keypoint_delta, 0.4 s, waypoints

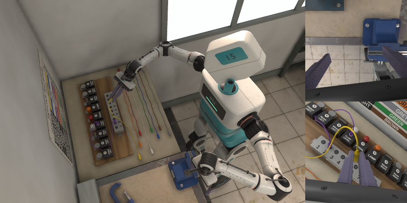R -279 1390 904, -58 73 -37, -70 -21 68, 13. L 197 1296 369, 0 100 0, -45 0 89, 128. Base. Camera 1576, -2 85 53, 100 2 0

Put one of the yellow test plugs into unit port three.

R520567448447440489473452479 L501500499 B500500500
